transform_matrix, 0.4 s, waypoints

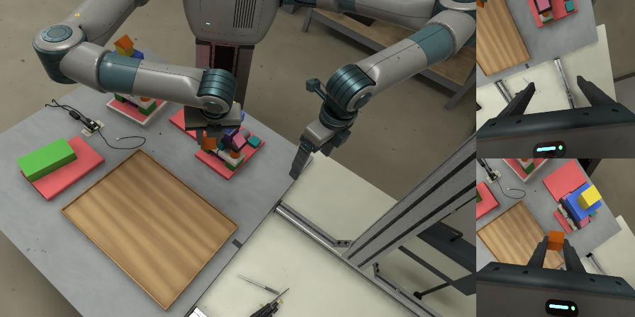R 520 -41 297, -27 -4 -96, -15 99 0, 38. L 599 222 333, 0 0 -100, -64 77 0, 110. Base. Camera 1069 -40 1015, -56 9 -82, 0 99 11
right matrix: -0.951 -0.147 -0.271 0.520 -0.141 0.989 -0.042 -0.041 0.274 -0.002 -0.962 0.297; gripper: 0.038
left matrix: -0.767 -0.642 -0.002 0.599 -0.642 0.767 0.000 0.222 0.001 0.001 -1.000 0.333; gripper: 0.110
base: 0.000 0.000 0.000

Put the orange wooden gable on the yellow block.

right matrix: -0.756 -0.617 -0.218 0.446 -0.594 0.787 -0.167 -0.013 0.275 0.003 -0.961 0.336; gripper: 0.000
left matrix: -0.767 -0.642 -0.002 0.599 -0.642 0.767 0.001 0.222 0.001 0.002 -1.000 0.333
